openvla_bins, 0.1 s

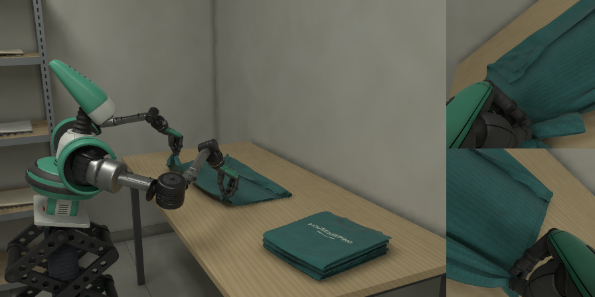R 12 182 1850, -11 97 21, 92 2 40, 0, tips 16 36 124, 21 52 126, 7 51 125, -13 47 121, -28 49 109. L -227 20 2212, 2 97 26, -86 15 -49, 0, tips 15 -40 125, 21 -52 126, 5 -49 126, -12 -47 121, -27 -49 110. Base. Camera 707, -2 -97 -26

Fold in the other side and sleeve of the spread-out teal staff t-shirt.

129 128 128 127 128 130 0 128 128 128 128 128 128 128 128 128 128 128 128 128 128 128 135 125 131 128 130 129 0 128 128 128 128 128 128 128 128 128 128 128 128 128 128 128 128 128 128
